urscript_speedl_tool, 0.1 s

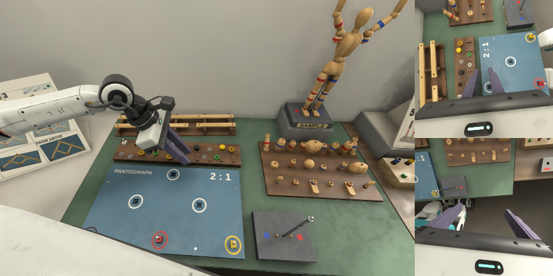R 387 265 30, 0 100 0, 96 0 -28, 128. L -67 442 303, 46 89 -1, -1 -1 -100, 27. Base. Head 16 50. Camera 565, 0 76 65, 100 0 0

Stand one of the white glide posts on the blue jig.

speedl(in_tool([0.000, 0.000, 0.000, 0.00, 0.00, 0.00]), a=5) # right
rq_move(0) # right
speedl(in_tool([-0.121, -0.208, -0.039, 0.15, 0.09, -0.22]), a=5) # left
rq_move(200) # left
set_base([0.000, 0.000, 0.00])
set_head([0.00, 0.00])
